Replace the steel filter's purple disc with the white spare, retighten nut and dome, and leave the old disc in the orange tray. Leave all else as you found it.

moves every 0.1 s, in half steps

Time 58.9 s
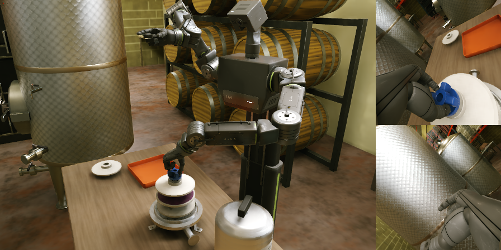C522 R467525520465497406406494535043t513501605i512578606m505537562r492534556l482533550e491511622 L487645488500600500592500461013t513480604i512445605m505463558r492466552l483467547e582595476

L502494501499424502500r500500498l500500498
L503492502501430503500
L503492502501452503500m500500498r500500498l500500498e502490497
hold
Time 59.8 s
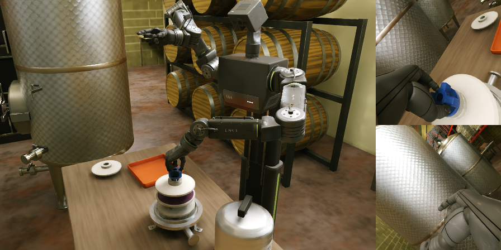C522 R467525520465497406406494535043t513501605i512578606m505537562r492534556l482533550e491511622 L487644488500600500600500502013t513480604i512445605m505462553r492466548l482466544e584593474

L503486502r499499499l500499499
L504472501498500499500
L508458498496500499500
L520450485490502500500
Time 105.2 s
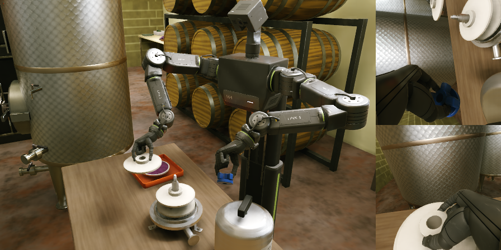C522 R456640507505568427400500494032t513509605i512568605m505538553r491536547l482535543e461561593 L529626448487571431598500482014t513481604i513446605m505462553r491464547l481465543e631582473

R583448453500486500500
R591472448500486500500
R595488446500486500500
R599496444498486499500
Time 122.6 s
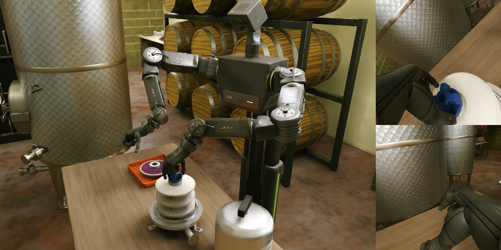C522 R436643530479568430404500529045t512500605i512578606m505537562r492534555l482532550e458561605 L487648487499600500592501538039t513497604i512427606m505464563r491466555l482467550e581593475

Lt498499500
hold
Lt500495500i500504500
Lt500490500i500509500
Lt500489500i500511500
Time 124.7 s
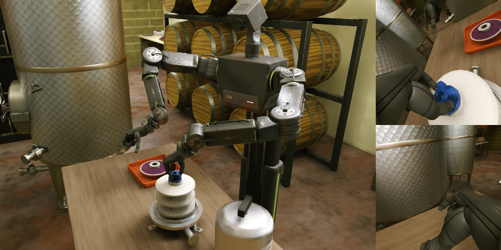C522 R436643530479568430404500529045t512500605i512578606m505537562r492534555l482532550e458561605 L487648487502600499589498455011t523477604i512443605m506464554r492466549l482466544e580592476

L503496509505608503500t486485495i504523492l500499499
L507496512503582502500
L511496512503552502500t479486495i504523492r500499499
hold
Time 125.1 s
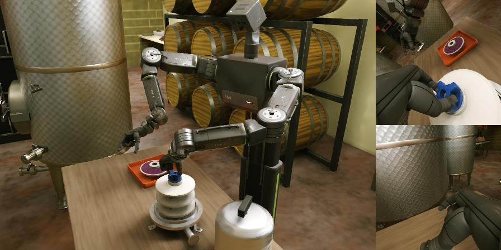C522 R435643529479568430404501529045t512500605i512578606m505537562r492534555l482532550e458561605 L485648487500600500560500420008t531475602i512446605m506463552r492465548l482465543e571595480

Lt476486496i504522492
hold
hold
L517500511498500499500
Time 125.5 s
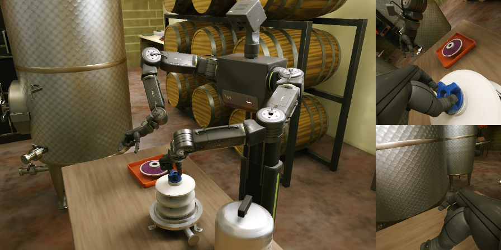C522 R435643529479568430404500529045t512500605i512578606m505537562r492534555l482532550e458561605 L486648487499600501558501419008t532475602i512446605m506463552r492465547l482465543e571595481

L515500510498484499500t476485496i504523491r499499500
L515500510498452499500e536492479
L515500510498426499500
L515498510500420500500
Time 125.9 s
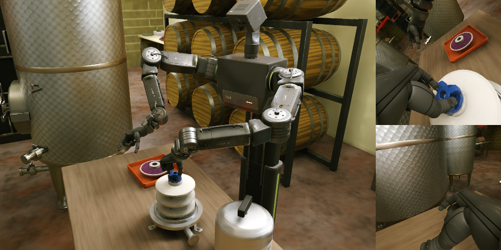C522 R436643530479568430404500529045t512500605i512578606m505537562r492534555l482532550e458561605 L486648487500600499576500435011t527478603i516445606m506463552r491464547l482465543e576593477

L514498512502430501500t488486496i501518494
L513498513502456501500t497494499i498508498
Lt505498499i496500500
Lt507499499i499499500
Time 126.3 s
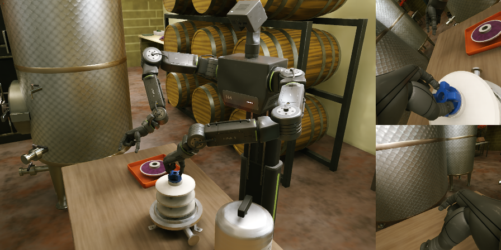C522 R436643530479568430404500529045t512500605i512578606m505537562r492534555l482532550e458561605 L487648487499600499593500463013t521479604i515443606m506463552r491464547l482465543e582591475

Lt507501499i500499499
L503500507503500499500t505502499i500499499
Lt502505500i500495499m500500502r500501501l500500501
Lt495511501i499489500m500500505r500500501l501502502
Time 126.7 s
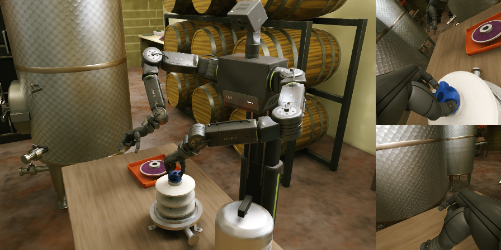C522 R436643529479568430404500529045t512500605i512578606m505537562r492534555l482532550e458561605 L487648487499600500593501463017t525482603i514441605m506463553r491464547l482465543e582591475

Lt492512501i499488500r500502505l500501504
Lt488508501i498491500m500500505r500500504l500501503
Lt492501500i499498500m500500505r500501502
Lt495498500i499502500r500500502l500500501
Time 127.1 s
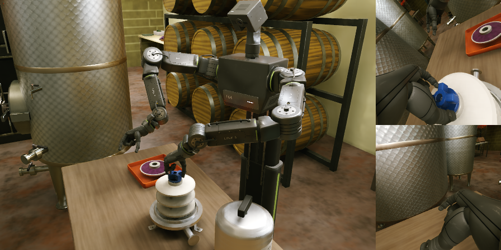C522 R436643530479568430404500529045t512500605i512578606m505537562r492534555l482532550e458561605 L487648488499600500593501463033t515492605i513429605m506463559r491465552l481467547e582591475

L503498499m500501503l501500501
L503486502
L504472501498500499500t499499500r500500502l501500501
L509452497497500501500l500500501
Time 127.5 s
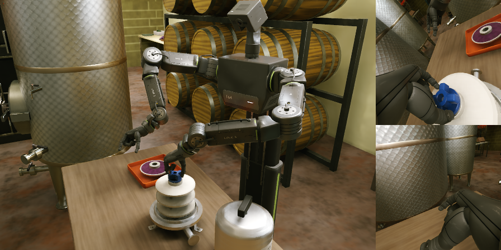C522 R436643530479568430404500529045t512500605i512578606m505537562r492534555l482532550e458561605 L487646488500600500593501463029t513490605i512432605m506464562r491465553l482467548e582590475

L518438488494500501500t499503500i500497500l500500501
L542440471489502505500t500509500i500491500r500500501l500500501e544464482
L568452450483504508500t500514500i500486500l500500501e569468477
L594466431479504510500t500517499i500483499e596474476
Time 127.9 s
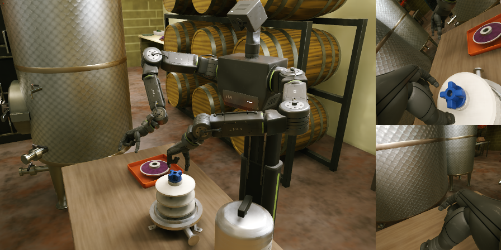C522 R436643530479568430404500529045t512500605i512578606m505537562r492534555l482532550e458561605 L492638484498600495593500463041t513497605i512423606m506464562r491466555l482467549e588585472

L607478418475506512500t500514498i500488498r500501501
L616484412472506512500l501500501
L617488410472506512500
L617490410472506512500t500501500
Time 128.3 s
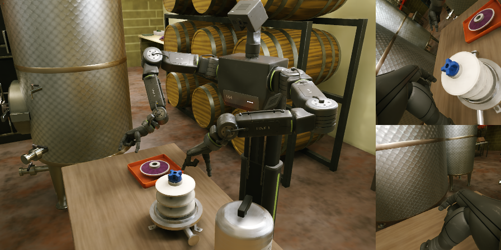C522 R436643530479568430404500529045t512500605i512578606m505537562r492534555l482532550e458561605 L509634469490598481591501460060t513510603i512412604m506464562r491466556l482467550e608583469

L617490410472506512500
L617490410470506511500e613492519
L617490410470506511500e607488525
L616490412470504511500
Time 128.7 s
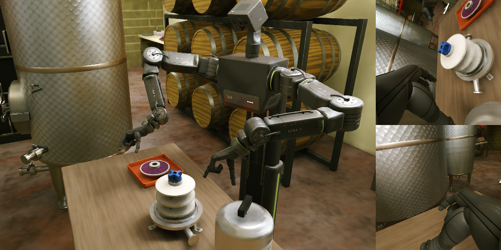C522 R436643530479568430404500529045t512500605i512578606m505537562r492534555l482532550e458561605 L527633454482592466590501456060t513511603i512412604m506464562r491466556l482467550e627582472

L608490416473504511500
L590492433477504509500
L566492450483502508500
L539496471
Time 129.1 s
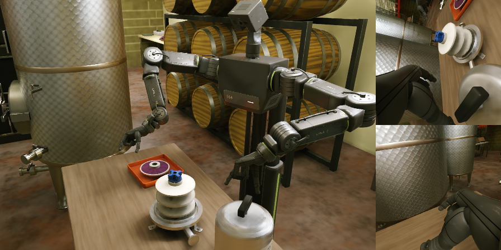C522 R436643530479568430404500529045t512500605i512578606m505537562r492534555l482532550e458562605 L543631442476586455589501454060t513510603i512412604m506464562r491466556l482467550e640581477

hold
hold
hold
hold
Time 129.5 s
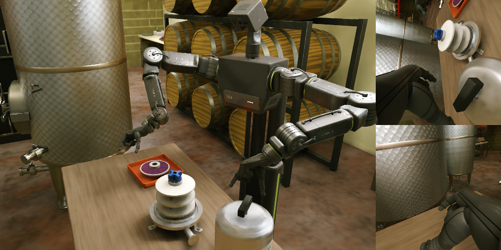C522 R436643530479568430404500529045t512500605i512578606m505537562r492534555l482532550e458562605 L545631440475585453589500454060t513510603i512412604m506464562r491466556l482467550e642581478

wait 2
L499498504
hold
L498498506
hold
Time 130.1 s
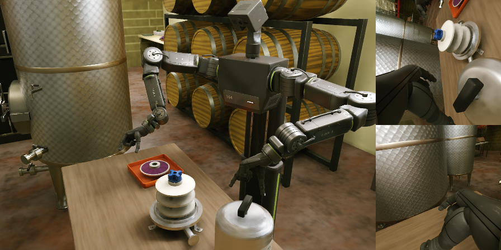C522 R436643530479568430404500529045t512500605i512578606m505537562r492534555l482532550e458562605 L545631440476585453589500454060t513510603i512412604m506464562r491466556l482467550e642581478

hold
hold
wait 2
Le499516502
Le501528503
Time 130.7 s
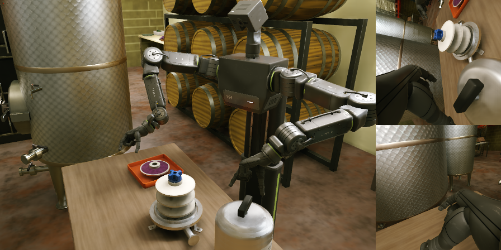C522 R436643530479568430404500529045t512500605i512578606m505537562r492534555l482532550e458561605 L544631440475585453589500454060t513510603i512412604m506464562r491466556l482467550e642581478

Le498540503
Le495546504
Le494550505
Le493552507
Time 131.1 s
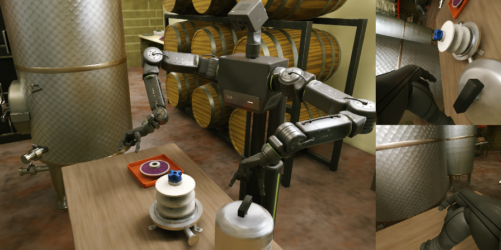C522 R436643530479568430404500529045t512500605i512578606m505537562r492534555l482532550e458561605 L544631440475585453589500454060t513510603i512412604m506464562r491466556l482467550e642588479

Le493558510
Le492560512
Le485572514
Le478584519
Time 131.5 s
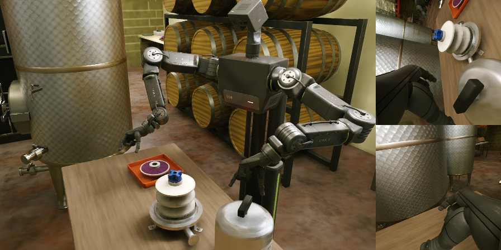C522 R436643530479568430404500529045t512500605i512578606m505537562r492534555l482532550e458561605 L544631440475585453589501454060t513510603i512412604m506464562r491466556l482467550e641597480

Le468594522
L502498501498500499500e458600527
Le451598529
hold
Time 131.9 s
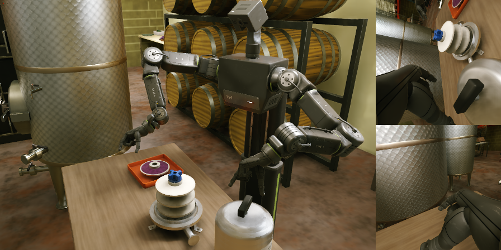C522 R436643530479568430404500529045t512500605i512578606m505537562r492534555l482532550e458562605 L544631440475585453589500454060t513510603i512412604m506464562r491466556l482467550e636612484

hold
hold
hold
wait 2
Li501499500m499500504
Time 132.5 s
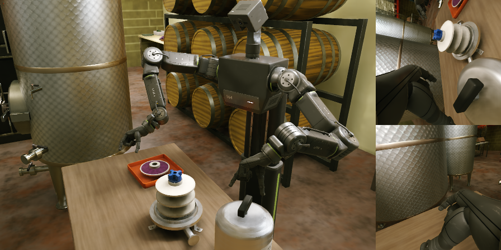C522 R436643530479568430404500529045t512500605i512578606m505537562r492534555l482532550e458562605 L544631440476585453589500454060t513510603i512412604m506464562r491466556l482467550e634616486

Li503499500m499499517r500502510l500501503
Li504500500m498475537r499492532l501500521
Li504500501m498454539r498463546l498481539
Lm499454525r498448537l493452534
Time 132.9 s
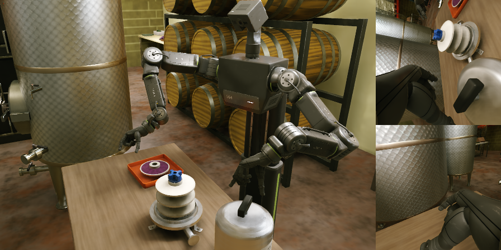C522 R436643530479568430404500529045t512500605i512578606m505537562r492534555l482532550e458562605 L544631440476585453589500454069t513510603i516412605m503446598r491461587l483468571e634616486

Lm500469509r499454516l492449518
Lm500484500r500475501l495462498
Lr500487498l500485495
L503500502t500498501i500507501m500501499r500499499l501508502
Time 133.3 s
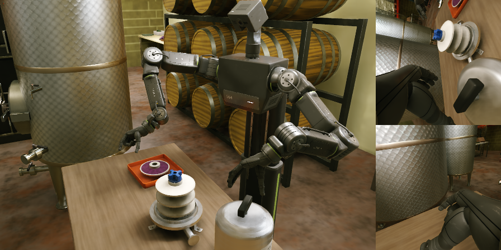C522 R436643530479568430404500529045t512500605i512578606m505537562r492534555l482532550e458562605 L544631440476585453589500454080t513510603i517411604m503412606r489414603l475416587e634616486

L503508502t500492501i500512501m500510499r500508499l502516504
L502520501t500489501i500515501m500511500r500510499
L501534503t500488501i501513500m500512500r500511500e494520513
L501546503i501511500m500512500r500512500
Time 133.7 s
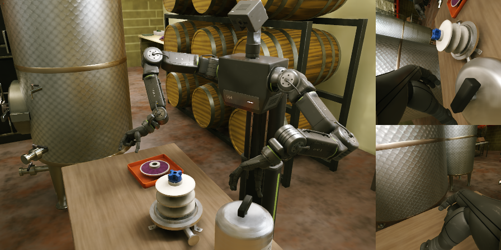C522 R436643530479568430404500529045t512500605i512578606m505537562r492534555l482532550e458562605 L545634440476585453589500454064t513501605i517426605m503423605r489422602l477431591e634617487

L501550503i500505500m500511500r500511500
L502550501t500497498i500504500m500505500r500505500
L502546501t500493499m500503500r500503500
L501544503t500499500i500503500
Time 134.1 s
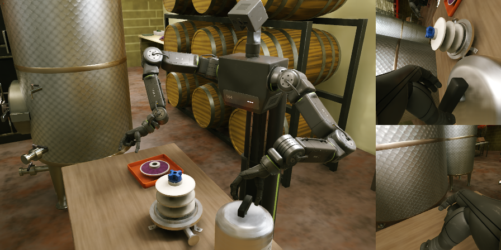C522 R436643530479568430404500529045t512500605i512578606m505537562r492534555l482532550e458561604 L544642440476585453589500454049t513494605i518433605m503432605r490432602l477432591e634620489

L501538503t500487499i500509499m500505499
L501528503t500497500i500501500m500501500
L501518503t500490499i500503500m500502500
Lt500501500i500495500m500498500
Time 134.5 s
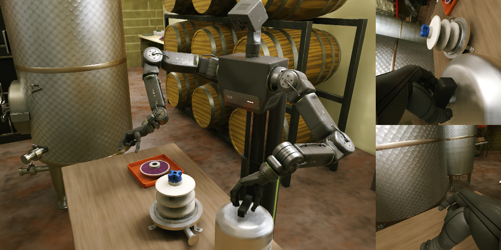C522 R436643530479568430404500529045t512500605i512578606m505537562r492534555l482532550e458561604 L544647440476585453589500454038t513486604i518437605m503435605r490433602l477432591e633622490

Li500497500
Lt500499500i500502500m500503500r500503500l500504500
Lt500492500i500510500m500509500r500508500l500509500
Lt500488500i500512500m500511500r500512500l500513500
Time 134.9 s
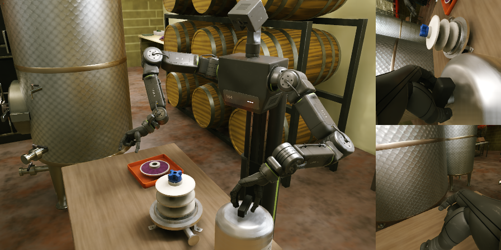C522 R436643530479568430404500529045t512500605i512578606m505537562r492534555l482532550e458561604 L544648440476585453589500454034t513484604i518438605m503437605r490436602l477435591e633622491

Lt500489500i500511500m500512500r500512500l500513500
Lt500491500i500504500m500505500l500505500
Lt500503500i500502500m500505500r500506500l500505500
Lt500493498i500504499m500501499r500502499l500503500
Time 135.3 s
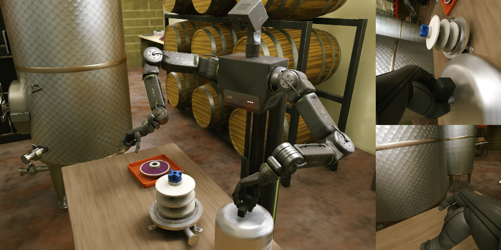C522 R436643530479568430404500529045t512500605i512578606m505537562r492534555l482532550e458561604 L544648440476585453589500454020t513479605i518446605m503446606r489447603l477447592e633622491

Lt502479492i499511496m500505497r500504499
Lt504466484i499517493m500507496r500505498
Lt504465483i499517493m501508497
Li499518492m501509496l500501500
Lr501506498
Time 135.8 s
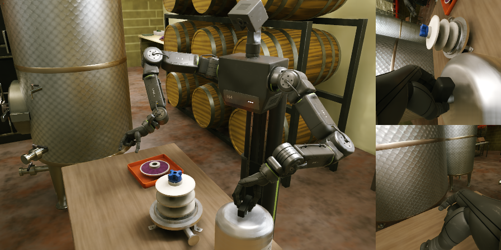C522 R436643529479568430404500529045t512500605i512578606m505537562r492534555l482532550e458561604 L544648440476585453589500454016t513476604i517447605m504447605r489447602l477449592e633622491

L501496503m500510496
L501490503
L502482504
L502460504
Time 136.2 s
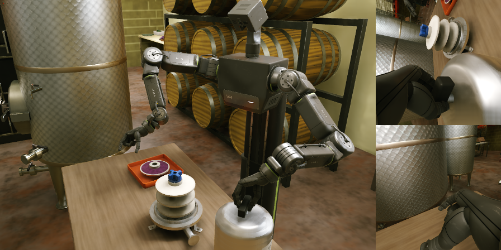C522 R436643529479568430404500529045t512500605i512578606m505537562r492534555l482532550e458561605 L544648440476585453589500454016t514475604i515447605m503447605r489447602l477450591e633622490

L501434506
L496406509t501468484i502521491
L490382518e492456466
L479366527499502502500t497469485i500523491e489442456
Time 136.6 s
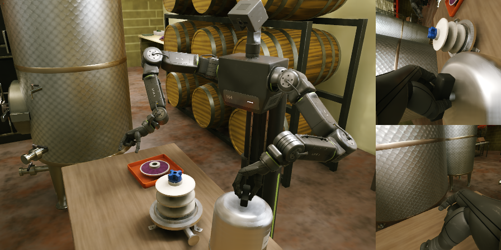C522 R436643529479568430404500529045t512500605i512578606m505537562r492534555l482532550e458561605 L544636440476585453589500454015t518475604i523446605m503448605r490449602l477450591e633618487

L468360536t496467484i493520492e485424448
L460358541502504501500i492515494m500508496e480414445
L455358544502504501500t501465484i493512495m500508497e470406445
L454358546e462406450
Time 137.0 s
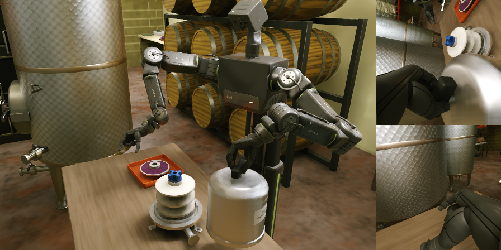C522 R436643529478568430404500530045t512500605i512578606m505537562r492534555l482532550e458561605 L538614445475585454588500452016t514476604i519447605m503447605r489448602l477450591e631605479

L454360546500504500500t500469486i498517493e457408456
L452366549499504502500t499471487r501504499e451410462
L448378554499504502500t498472487e447416468
L438408562499504502500m501508496r501505498e442428475
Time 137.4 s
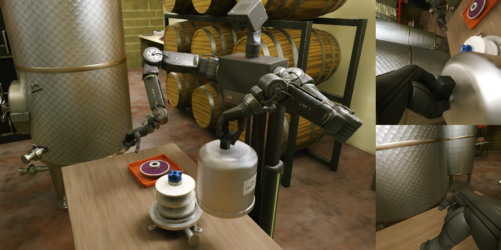C522 R436643529479568430404500529045t512500605i512578606m505537562r492534555l482532550e458561605 L530594452474585454587500451016t515475604i519447605m503447605r490447603l477450591e624591472

L426438568e439436480
L416466576500504500500e435450485
L413482581e430458489
L411490584501504503500t498470486i498519492m501509496e422470493
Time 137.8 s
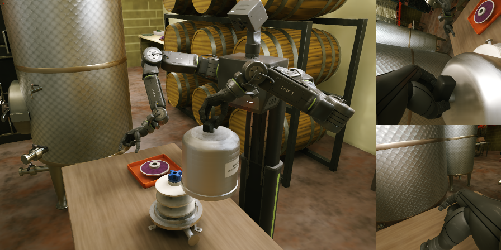C522 R436643529479568430404500529045t512500605i512578606m505537562r492534555l482532550e458561605 L517587463473585454586500449016t515475604i519447605m503447605r490448602l477450591e614581470

L410494586501504503500e412480498
L410494586499504502500e404488502
L410496586499504502500t498469485e398490508
L411496584e403490511
